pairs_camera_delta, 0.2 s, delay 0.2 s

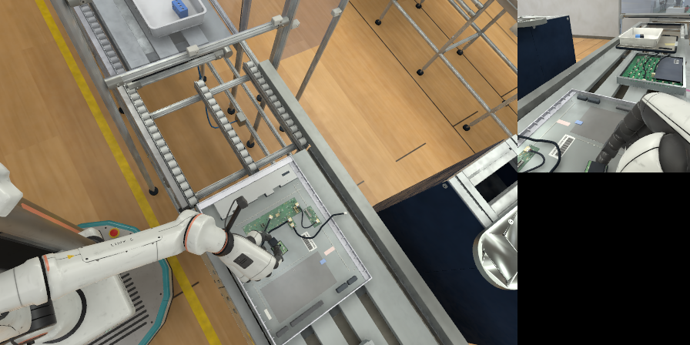R 37 206 911, 32 -5 95, 63 76 -17, 6, tips 21 48 176, 22 86 177, 9 64 89, -14 61 80, -31 60 72. Camera 1000, 16 -35 -92

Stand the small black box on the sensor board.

position x=+21 y=+28 z=+8 rotation rx=-1.4 ry=+0.2 rz=+1.5 grip=-6 thumb thumb_x=+1 thumb_y=+13 thumb_z=-4 index index_x=+2 index_y=-13 index_z=-4 middle middle_x=+0 middle_y=+0 middle_z=+0 ring ring_x=+0 ring_y=+0 ring_z=+0 little little_x=+1 little_y=+0 little_z=+0
